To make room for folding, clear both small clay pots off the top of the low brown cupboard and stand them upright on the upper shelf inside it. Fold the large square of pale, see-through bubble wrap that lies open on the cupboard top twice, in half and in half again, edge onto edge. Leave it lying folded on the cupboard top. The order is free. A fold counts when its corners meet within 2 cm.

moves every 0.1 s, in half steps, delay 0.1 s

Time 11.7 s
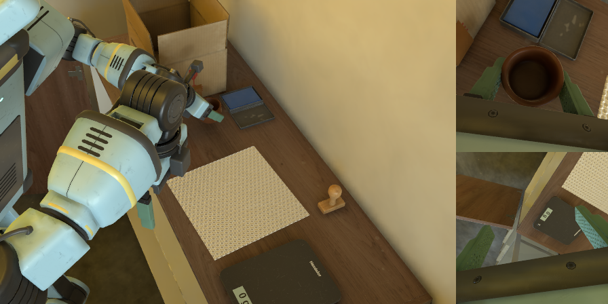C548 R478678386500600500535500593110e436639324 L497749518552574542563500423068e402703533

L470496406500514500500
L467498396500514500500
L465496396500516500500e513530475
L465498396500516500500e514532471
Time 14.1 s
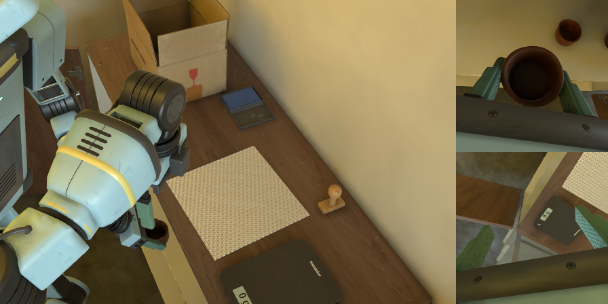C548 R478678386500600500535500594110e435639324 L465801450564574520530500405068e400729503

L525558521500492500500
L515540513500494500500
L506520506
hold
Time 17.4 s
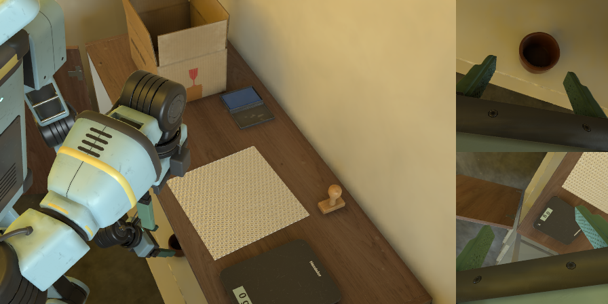C548 R478678386500600500535500594110e436639324 L462829467557573538554501416092e399734491

L439412526506524489500e454450590
L438410522504526489500e464442589
L441408519501528490500e473436588
L442408517501530492500e480430586
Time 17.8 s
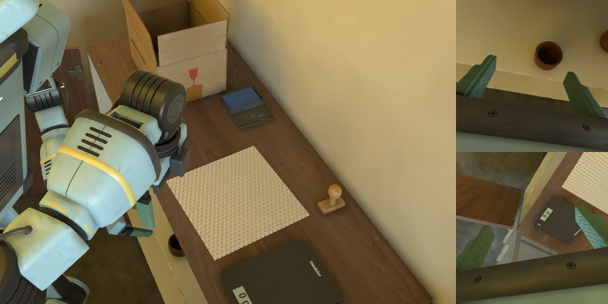C548 R478678386500600500535500594110e435639324 L449810472568567530540501408092e388723510

L448406519499532491500e493422584
L451404520498534493508e509414583
L458402524497534495500e524404581
L463400528497536495500e542396577
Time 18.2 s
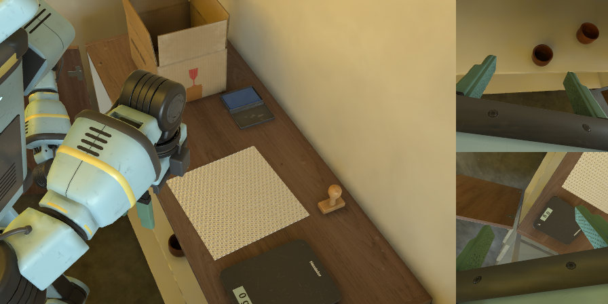C548 R478678386500600500535500594110e435639324 L437789476576564513517499402097e386706529

L474398534497536497500e567386571
L483402539498536499500
L500408544500532500500
L512414548501528503500
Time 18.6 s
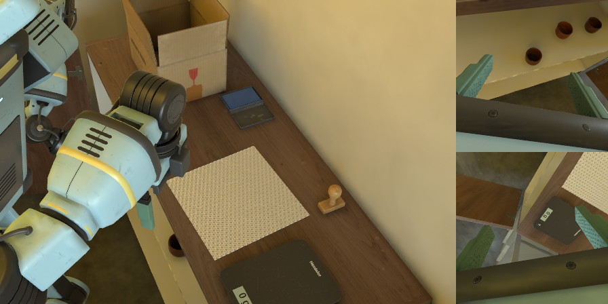C548 R478678386500600500535500593110e436639324 L431768483577563491491497400100e400682544

L524424550503524505500
L539434549503518505500
L555442552504512506500e641406448
L572450555506504506500
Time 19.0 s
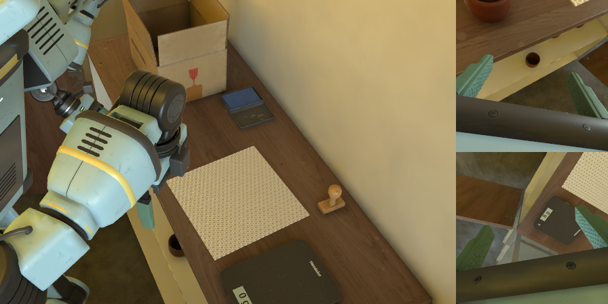C548 R478678386500600500535500594110e436639324 L435751492572566478474497404100e432659543

L588460554508496509500
L592478541507486511500
L588490527506480508500
L568496516503482505500
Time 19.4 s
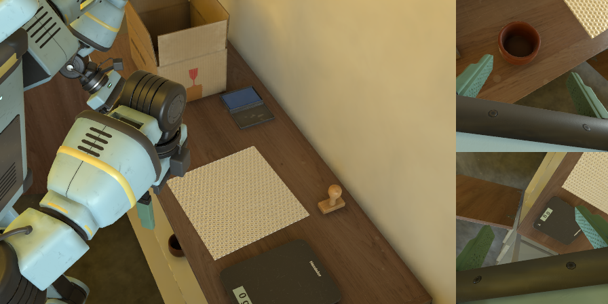C548 R478678386500600500535500594110e435639324 L452743503567572482475499403100e454639528

L544500508503488505500
L520500502501494503500
hold
L500500500
